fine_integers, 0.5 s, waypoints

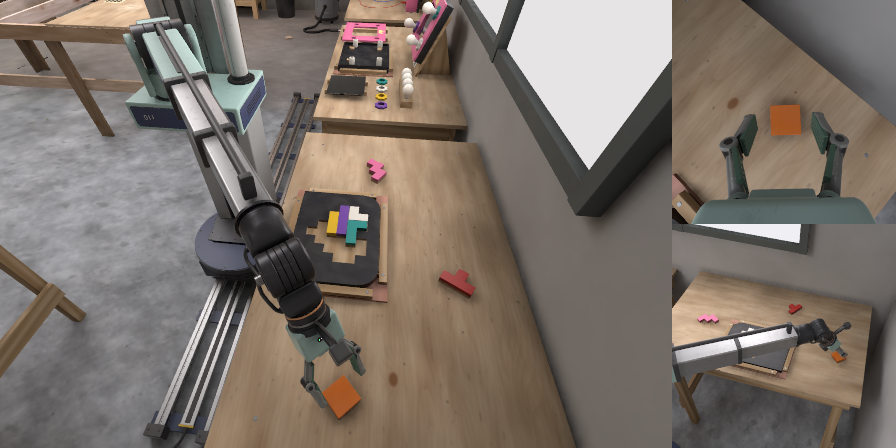R 817 593 71, 42 41 -81, 70 -72 0, 69. Camera 977 604 642, -67 -8 -74, -11 99 0
81653,59275,7055,-25864,-10456,-8284,6906

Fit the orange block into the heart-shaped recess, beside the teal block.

83353,60724,3733,-25881,-10412,-8312,6906
